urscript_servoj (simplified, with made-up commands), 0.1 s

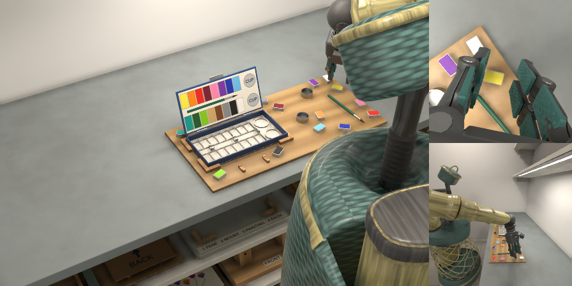R joints 134 38 44 113 -86 -67 -81, 739 -225 830, 28 -20 -94, -57 -82 0, 38. Torso joints 416. Camera -638 466 1827, 75 -18 -64, -23 -97 -1
servoj([2.3321, 0.6663, 0.7620, 1.9802, -1.4944, -1.1627, -1.4081])
rq_move(170)
set_torso([0.416])

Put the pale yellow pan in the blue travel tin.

servoj([2.3144, 0.6606, 0.7530, 1.9799, -1.5135, -1.1394, -1.4104])
rq_move(171)
